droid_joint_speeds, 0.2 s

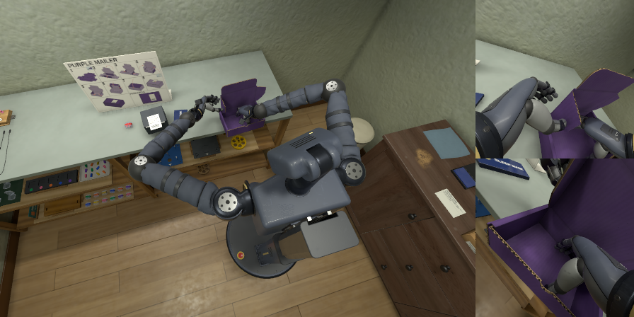R joints 106 15 -124 98 58 -44 83, 568 10 816, 2 0 -100, 94 35 2, 92, tips 15 -6 124, 21 101 125, 4 101 125, -13 101 121, -28 101 104. L joints 96 55 -111 98 122 -6 41, 622 132 934, 7 -88 -47, -100 -7 -1, 50, tips 15 -12 124, 21 -78 126, 4 -78 125, -12 -79 121, -27 -80 109. Torso joints 583. Base. Camera -113 254 1810, 42 -14 -90, -27 -96 2

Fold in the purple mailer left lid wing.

[0.00, 0.00, 0.00, 0.00, 0.00, 0.00, 0.00, 0.08, 0.000, 0.000, 0.000, 0.000, 0.000, 0.000, 0.000, 0.000, 0.000, -0.001, 0.006, 0.000, 0.000, 0.000, 0.000, 0.12, -0.09, -0.16, 0.00, -0.03, 0.09, 0.12, 0.62, -0.008, -0.048, 0.000, 0.000, 0.050, 0.000, -0.001, 0.054, -0.001, 0.000, 0.050, 0.000, 0.000, 0.046, 0.000, 0.000, 0.000, 0.000, 0.00]
